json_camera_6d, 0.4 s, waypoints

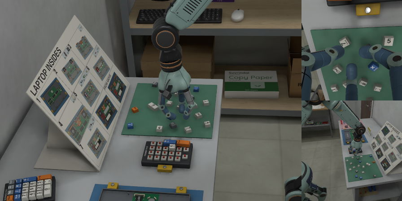R 85 35 1455, 18 85 50, -70 -24 67, 25, tips 0 -21 147, 18 11 146, -17 10 147. Base. Camera 960, -8 -80 -59
{"arm": {"position": [0.085, 0.035, 1.455], "rotation": [-0.686, 0.474, -0.551, -0.704, -0.244, 0.667], "gripper": 0.025, "thumb": [0.000, -0.021, 0.147], "index": [0.018, 0.011, 0.146], "middle": [-0.017, 0.010, 0.147]}, "base": [0.000, 0.000, 0.000]}

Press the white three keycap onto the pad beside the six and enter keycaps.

{"arm": {"position": [0.082, -0.021, 1.534], "rotation": [-0.995, 0.103, 0.015, -0.043, -0.539, 0.841], "gripper": 0.027, "thumb": [0.000, -0.022, 0.147], "index": [0.018, 0.011, 0.147], "middle": [-0.018, 0.010, 0.147]}, "base": [0.000, 0.000, 0.000]}
